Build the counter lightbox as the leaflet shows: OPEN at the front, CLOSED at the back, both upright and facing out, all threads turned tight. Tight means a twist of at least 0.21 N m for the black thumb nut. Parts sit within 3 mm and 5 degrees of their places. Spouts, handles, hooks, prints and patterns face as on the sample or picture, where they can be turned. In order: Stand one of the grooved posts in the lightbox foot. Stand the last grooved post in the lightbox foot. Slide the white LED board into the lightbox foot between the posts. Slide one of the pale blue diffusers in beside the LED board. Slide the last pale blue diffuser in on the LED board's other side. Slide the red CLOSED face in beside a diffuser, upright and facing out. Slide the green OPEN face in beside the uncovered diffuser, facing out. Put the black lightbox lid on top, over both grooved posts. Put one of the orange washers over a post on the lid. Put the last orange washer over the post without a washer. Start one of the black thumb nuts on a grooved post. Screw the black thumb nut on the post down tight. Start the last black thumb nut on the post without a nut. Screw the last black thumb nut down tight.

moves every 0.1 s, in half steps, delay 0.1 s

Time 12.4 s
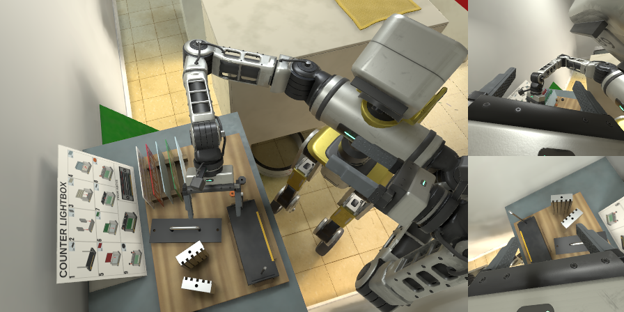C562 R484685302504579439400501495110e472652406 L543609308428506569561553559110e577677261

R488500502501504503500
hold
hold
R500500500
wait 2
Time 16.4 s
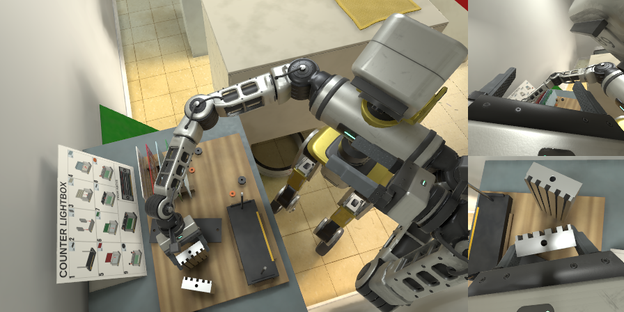C562 R466731282532582453417500443081e474674374 L543609308428506569561553559110e577677261

R500500500500500500490
R500500500500500500490
hold
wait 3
R500490500
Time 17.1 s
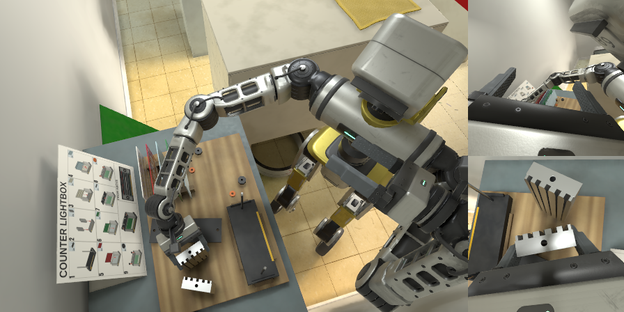C562 R466731282532582453417500443082e474674374 L543609308428506569561553559110e577677261

R500474500e496480500
R500452500
R501434503
R506416507500504500500
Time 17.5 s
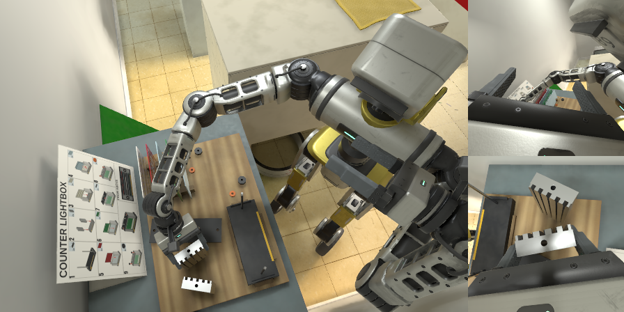C562 R466724282532582453418500443082e473670375 L543609308428506569561553559110e577677261

R509404510500508500500
R516400518499510497500
R526402526499512497500
R535410536499514497500
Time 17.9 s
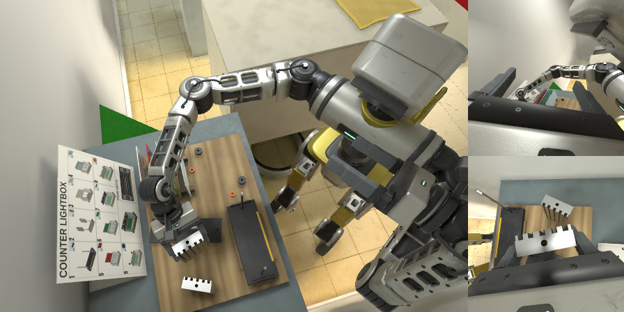C562 R469705285530582451414500449082e471662380 L543609308428506569561553559110e577677261

R543418547501512498500
R550432556501512498500
R557442561500512500500e505470571
R563454568498512499500e508478573
